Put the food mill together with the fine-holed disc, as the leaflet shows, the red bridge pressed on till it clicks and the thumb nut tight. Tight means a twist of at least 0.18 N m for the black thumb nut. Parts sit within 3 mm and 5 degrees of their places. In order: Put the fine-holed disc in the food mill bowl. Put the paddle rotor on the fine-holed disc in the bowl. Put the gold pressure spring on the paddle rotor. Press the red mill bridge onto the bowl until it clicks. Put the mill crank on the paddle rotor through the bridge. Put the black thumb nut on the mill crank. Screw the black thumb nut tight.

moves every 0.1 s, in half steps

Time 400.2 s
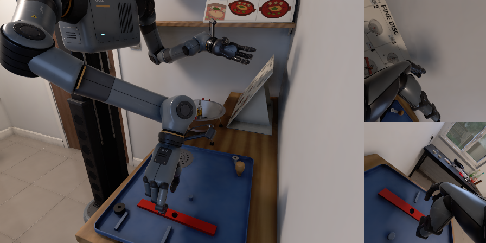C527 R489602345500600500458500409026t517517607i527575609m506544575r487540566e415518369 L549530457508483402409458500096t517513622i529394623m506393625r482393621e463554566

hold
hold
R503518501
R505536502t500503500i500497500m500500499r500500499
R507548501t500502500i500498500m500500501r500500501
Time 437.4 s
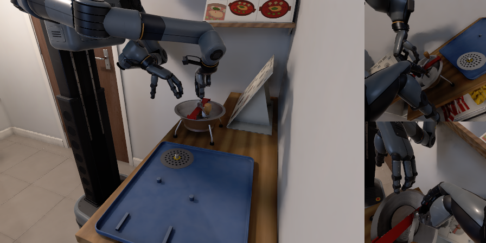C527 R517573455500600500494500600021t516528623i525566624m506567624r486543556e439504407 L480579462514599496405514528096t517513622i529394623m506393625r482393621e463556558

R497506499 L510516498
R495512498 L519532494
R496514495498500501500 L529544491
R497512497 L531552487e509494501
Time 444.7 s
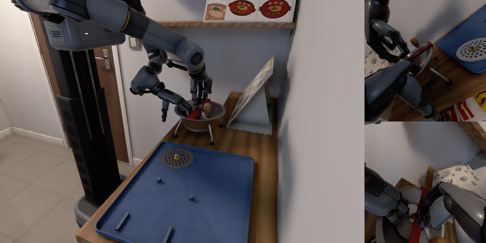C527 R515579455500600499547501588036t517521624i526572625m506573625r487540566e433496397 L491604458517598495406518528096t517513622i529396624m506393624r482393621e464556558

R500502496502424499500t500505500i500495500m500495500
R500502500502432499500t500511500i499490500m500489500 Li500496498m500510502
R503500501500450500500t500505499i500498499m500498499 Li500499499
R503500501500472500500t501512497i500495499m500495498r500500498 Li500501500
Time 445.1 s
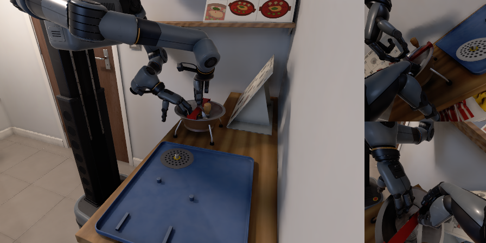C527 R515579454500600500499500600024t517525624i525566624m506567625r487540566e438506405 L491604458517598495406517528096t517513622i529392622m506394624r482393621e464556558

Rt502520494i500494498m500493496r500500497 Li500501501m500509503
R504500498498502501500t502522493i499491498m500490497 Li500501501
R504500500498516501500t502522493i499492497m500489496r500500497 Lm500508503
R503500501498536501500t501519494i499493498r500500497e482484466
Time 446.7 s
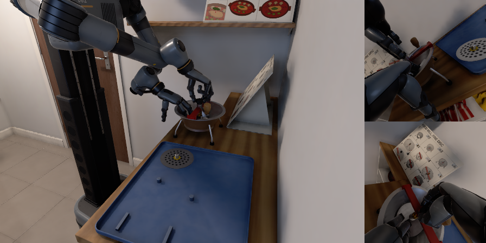C527 R516579455499600500600501508020t517529623i525564624m506568624r486543556e427506393 L491604458517598495406518528096t517513622i529394623m506394624r482393621e465555558

R502502495498602501500
R502502495497602503500e537538558
R502502495497602503500 Lm500506502
R500502494497602503500
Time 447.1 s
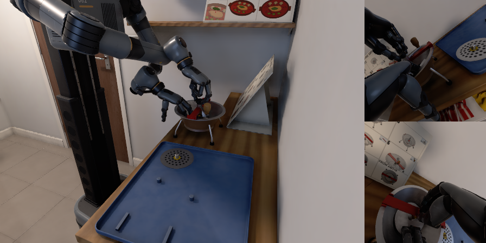C527 R516579455500600501578500437020t518529623i525564624m506567624r486543556e434515405 L491604459517598495406518528096t517513622i529394623m506394624r482393621e465555558

R500500494499602503500e537530584
R498500494497596503500e536514583
R496502495498578505500t499520493e533492566
R495500498500556504500e525484546 Lm500506502
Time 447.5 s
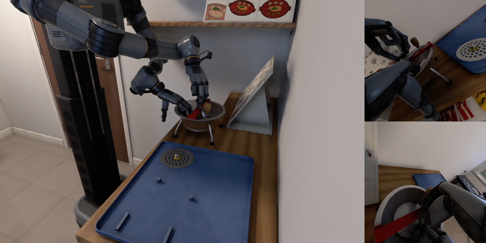C527 R517579455501600501525501403020t519529623i525564624m506567624r486543556e442518421 L491604459517598494406518528096t517513622i529394623m506394624r482393621e465556558

R495500498499528503500
Lm500505502
hold
R493500499502502504500
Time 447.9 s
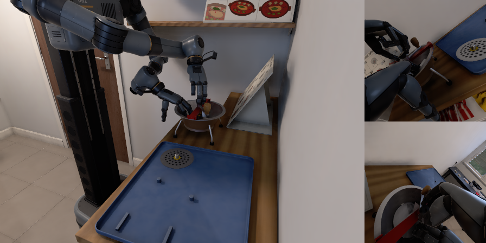C527 R517579455501600501507500400020t518529623i525564624m506567624r486543556e443517424 L491604458517598495406518528096t517513622i529394623m506394625r482393621e465556558

hold
hold
R496500500499496503500t500513496i500494498m500492497 Lm500504502
R498498501499494503500t500503499i500499499m500498499
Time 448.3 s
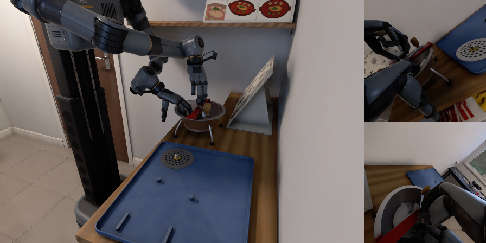C527 R517579455501600500507500400020t518529623i525564624m506567624r486543556e443517424 L491604458517598495406518528096t517513622i529394623m506394625r482393621e465556558

R498498501502492504500t500499500i500501500m500501500
R498500501502486504500t500499500i500501500m500501500
R498500501501470502500t499498500i500501500m500502500
R498500501503452501500t499498500i500502500m500502500
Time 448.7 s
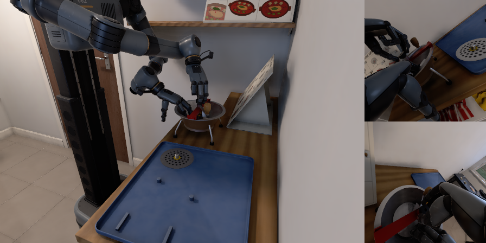C527 R516578455500600500525500403026t518527623i525568624m506570625r486543556e442516421 L490604459517598495406518528096t517513622i529394623m506393625r482393621e465556558

R499502498503430501500t499493500i500505500m500505500r500499503e480476435
R500502500501410502500t499494500i501506500m500504500r500499505
R500502500500404500500i500504500m500501500r500499505e468462422
R500504500503402501500r500499505
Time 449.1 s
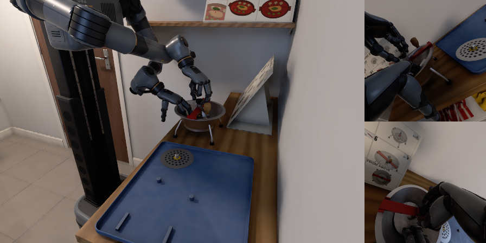C527 R516578455499600499580500440036t517521623i526573624m506573625r487542561e437510406 L490604459517598495406518528096t517513622i529394623m506393625r482393621e464555558

R499504498503402501500r500499505
R499504498504402500500r500499505e461466442
R499502498504404500500
R501502497502406499500e487448473
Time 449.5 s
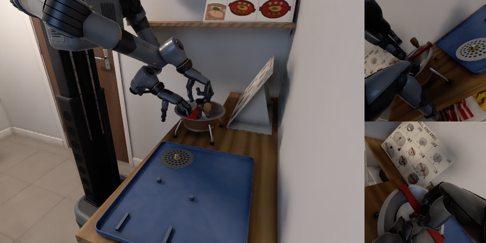C527 R515579455499600499599501511036t517521623i526573624m506573625r487540566e429502394 L490604458517598495406518528096t517513622i529394623m506393625r482393621e464555558

R503502497502418499500
R505500496503430501500
R503502497503438501500
R505500496503448501500e530432531 Lm500506501e498500501
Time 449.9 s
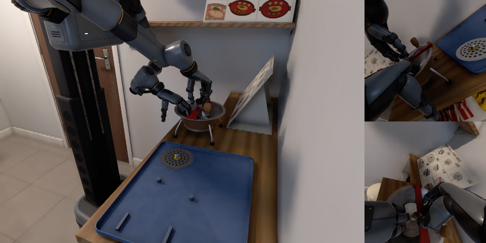C527 R515579455499600499583501556036t517521623i526573624m506573625r487540567e432488395 L490604458517598495406518528096t517513622i529394623m506393625r482393621e464556558

R509498494502458499500e520470522
R506500500500460500500e503522501
R502502499500460500500e488560487
R499502498500456500500e485576489
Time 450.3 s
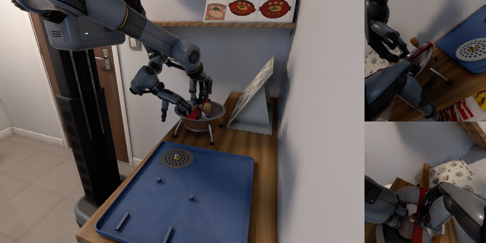C527 R515579455500600499561501579036t517521623i526573624m506573625r487540567e433490396 L491604458517598495406517528096t517513622i529394623m506393624r482393621e464556558

R503500497500440500500e497586510
R503502497501424502500t500501500m500498500
R504502498501424502500t500506500i499494500m500493500
R504500500502436499500t500511500i499489500m500492500
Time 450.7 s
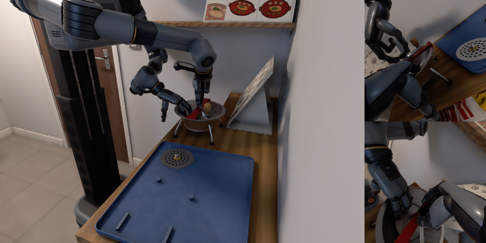C527 R515579455500600499509501600029t517523623i526570624m506569625r487540567e435505402 L491604458517598495406517528096t517513622i529394623m506393624r482393621e464555558

R502502499500458500500
R502502499498478501500t500498500i500496500m500495500 Lm500505502
R503502501498494501500t500502499i500501500m500497499
R504504500500504500500t500512497i500497499m500494498r500500498
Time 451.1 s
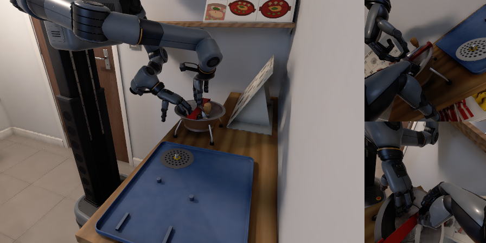C527 R515579455500600499495501600025t518524624i525564625m506565625r487540567e439506407 L490604458517598495406517528096t517513622i529394623m506393624r482393621e464555558

R504504498500522500500t501522494i499492498m500491496r500500497
R502502499498542501500t501525492i499490497m500489495e478486462
R502502499498560501500r500500497 Lm500506502
R504502498498574501500t502524493i499490497m500487495r500500497e469456450
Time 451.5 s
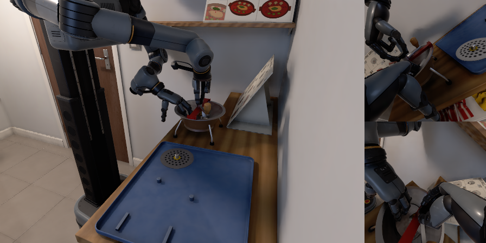C527 R515579455500600498524502597021t517527623i525563624m506566625r487540563e434504400 L490604458517598495406517528096t517513622i529394623m506393624r482393621e464555558

R504502498500576500500e480434463
R502502499500566500500r500500497
R501502497501556502500
R502504499501552502500e488492487
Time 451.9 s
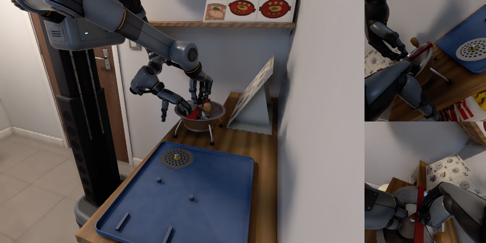C527 R515579455499600499572501570021t516527624i525563624m506566625r487541560e432491395 L491604459517598495406517528096t517513622i529394623m506393624r482393621e464555558

R502504499498556501500t503523493r500501497
R500502500498566501500
R502502499500574500500
R502504499498582501500
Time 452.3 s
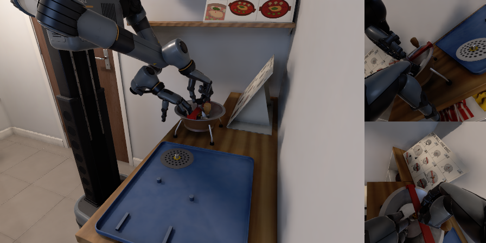C527 R516579455499600500597501525020t516528623i525563624m506567625r487542557e427501392 L491604458517598495406518528096t517513622i529394623m506393624r482393621e464556558

R502502499498594501500t504522493m500485494r500501499
R504502498498600501500e521552541 Lm500505503
R501502497496602502500
R501502497497602503500
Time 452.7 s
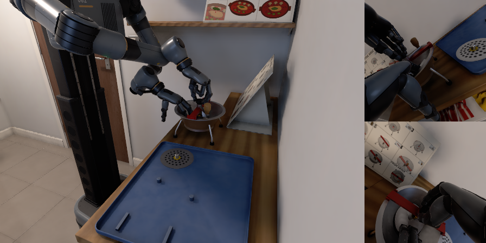C527 R516579455500600501588500452020t518529624i525564625m506567625r486542556e430513399 L491604458517598495406518528096t517513622i529394623m506393625r482393621e464555558

R502502499497602503500e540536577
R501500497497600503500 Lm500505501
R501500497497600503500e536524589
R500500500497588503500e534502579
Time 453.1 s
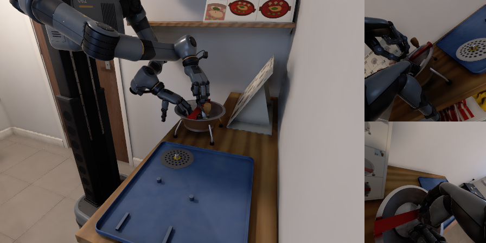C527 R517579455501600501532501405020t518528624i525564625m506566625r486542556e438520417 L491604458517598495406518528096t517513622i529394623m506393625r482393621e464556558

R498500501497570503500e533478560 Lm500505501
R498500501499542503500e523476534
hold
hold
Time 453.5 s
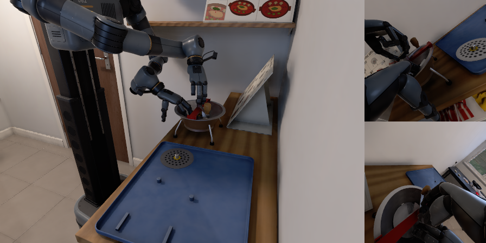C527 R517579454501600501507501400020t518528624i525564625m506566625r486542556e443516424 L491604458517598495406518528096t517513622i529394623m506393624r482393621e464556558

hold
Rt501520493m500486494
Rt500510498i500495499m500493498 Lm500504502
R498498501501496502500t500499500i500501500m500500501
R498498501501490502500m500501500
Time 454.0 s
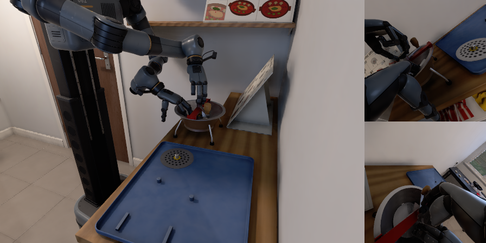C527 R517578454501600501509501400023t519527624i525566625m506568626r486542556e443516424 L491604458517598495406518528096t517513622i529394623m506393625r482393621e464556558

R498500501500486504500t500498500i500501500m500501499
R501502502499470503500t500498500i500501500m500502499
R501502502501452502500t500497500i500502500m500503500
R500502500503430501500t499494500i501506499m500506499r500499504e483476438 Lm500505501
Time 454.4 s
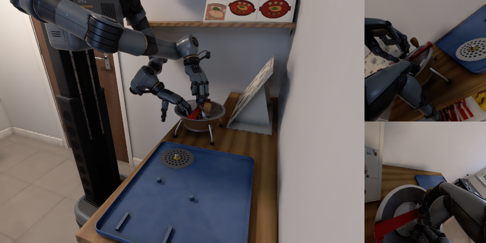C527 R516578455500600501538501407029t519525624i525569625m506571626r486542556e442515418 L490604458517598495406517528096t517513622i529394623m506392625r482393621e464556558

R502502499502412499500t499495500i501506499r500499505
R499502498502404499500t499497500m500503499r500500506
R499502498503402501500t499499500i500501500m500499500r500499506e463464426
R499502498503402501500r500499505
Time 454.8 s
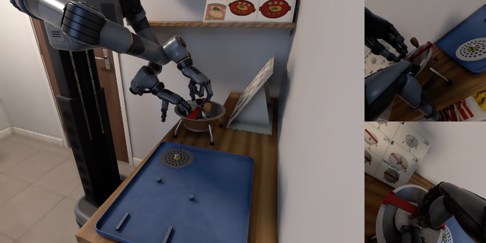C527 R516578455499600500590501457037t517521624i526574624m506574625r487541564e435508402 L490604458517598495406517528096t517513622i529394623m506392624r482393621e464556558

R501502497502404499500r500499504e465462445
R501502497502402499500
R501502497502404499500
R502502495502418499500e503444490 Lm500506502
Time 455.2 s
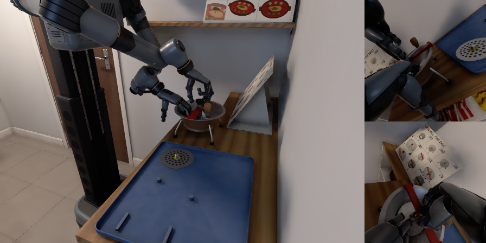C527 R515579455499600499596501528036t517520624i526573624m506573625r487541567e429499393 L490604458517598495406517528096t517513622i529394623m506392624r482393621e464556558

R505502496503432501500
R505500496503438501500
R507498495502446499500e531434533
R509498494502458499500e516476519
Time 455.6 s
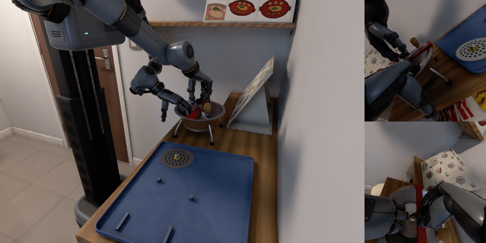C527 R515579455500600499575501566036t517520624i526573624m506573625r487541567e434484397 L491604458517598495406517528096t517513622i529394623m506393624r482393621e464556558

R506502498500462500500e502526499
R500502500500460500500 Lm500506502
R501500497500456500500e485572489
R503500497500440500500e497590508
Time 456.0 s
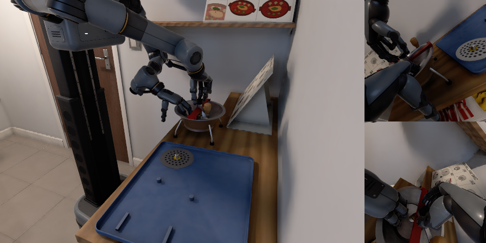C527 R515579455500600499554501584036t517521624i526573624m506573625r487541567e433494396 L490604458517598495406517528096t517513622i529394623m506393624r482393621e464556558

R503504497500424500500t500502500m500499500 Lm500506503
R504502498500426500500t500507500i499494500m500493500
R504502498501438502500t500511500i499489500m500489500
R504502498501456502500t500502499i500499500m500499499 Lm500506502
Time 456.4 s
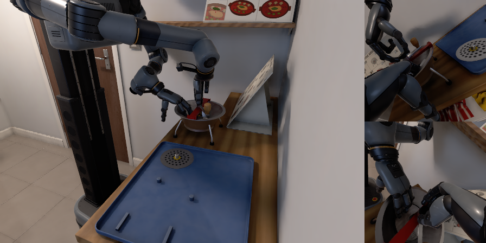C527 R515579454500600500501500600024t518526624i525566625m506566625r487541567e437506404 L490604458517598495406518528096t517513622i529394623m506393625r482393621e464555558

R504502498500478500500t500507498i500500499m500499499r500500499
Rt500516495i500498498m500496497r500500497 Lm500506501
R504502500498504501500t501523493i499492498m500491497
R505500502498522501500t501520494r500500497
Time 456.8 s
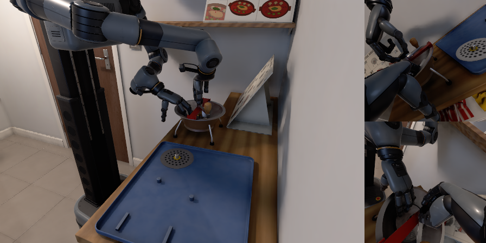C527 R515579454500600500498500600021t518529623i525565623m506568624r487541564e438506407 L491604458517598495406518528096t517513622i529394623m506393625r482393621e464555558

R503500503498542501500t502520494i499493499m500488496r500500497e478484462
R503502501498560501500
R504502500498574501500m500488496r500500497e475456454
R504502500498576501500r500500497
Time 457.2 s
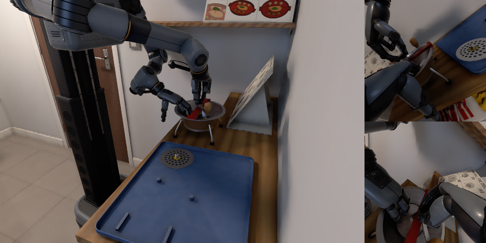C527 R515579455499600498545502589020t518529623i525564624m506567624r487541561e433500398 L490604458517598495406518528096t517513622i529394623m506393625r482393621e464556558

R504502498500566500500e492436480
R504502498500556500500r500501497e499448492
R504502498500554500500e491490489
R503502501501556502500t500518494i500496498m500490496 Lm500507501
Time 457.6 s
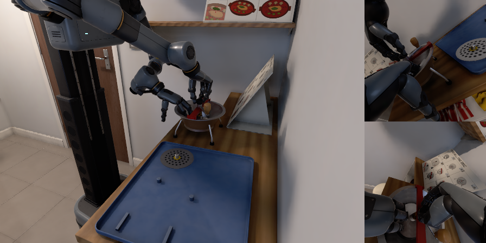C527 R515579455499600498575502566020t518529623i525564624m506567624r487541557e431491394 L490604459517598495406517528096t517513622i529394623m506393625r482393621e464556558

R503502501500564500500t501519493i500495498m500489496r500501499
R504502500500574500500t501520493m500488496
R506500500500584500500
R506500500498594501500r500501500 Lm500506502
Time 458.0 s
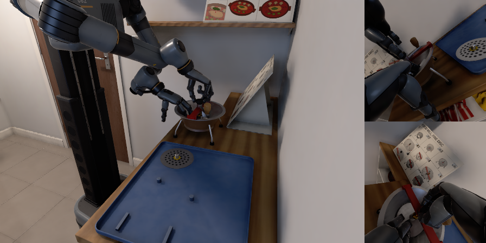C527 R516579455499600500599501517020t517530623i525564623m506568624r486542557e427505392 L491604458517598495406517528096t517513622i529394623m506393624r482393621e464556558

R506500498498600501500
R506500498498602501500e533540554
R505500496497602503500
R505498496497602503500
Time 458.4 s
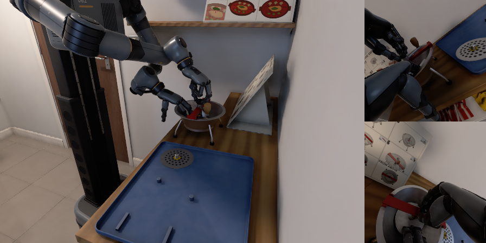C527 R517579455500600501577501436020t518530623i525564623m506568624r486543557e433515403 L491604458517598495406517528096t517513622i529394623m506393624r482393621e464556558

R503498497497602503500e538530584
R502498495497600503500 Lm500506503
R500498496499586503500e533504575
R498498496498568501500e533474554
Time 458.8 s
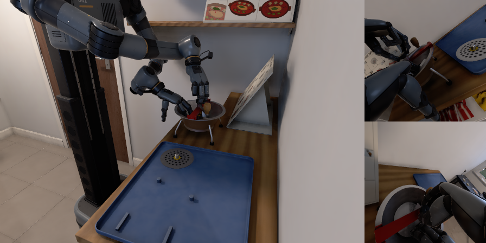C527 R517579455500600501519501402020t518530623i525565623m506568624r486543557e440520421 L491604458517598494406518528096t517513622i529394623m506394625r482393621e464556558

R499498498498542501500e524472531 Lm500505502
R497498499
hold
hold
